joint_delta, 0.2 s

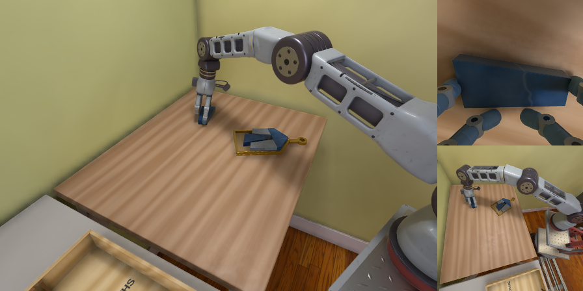R joints 2 70 37 7 67 -141, 1110 1 26, 11 11 -99, -72 69 0, 108, tips 19 -57 146, 18 67 147, -18 18 143, -18 -18 143. Torso joints 355. Camera 355 519 550, 62 -50 -61, -62 -78 1

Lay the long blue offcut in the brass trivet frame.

R500500494499506501484t500535497i500444497m500472486r500528486
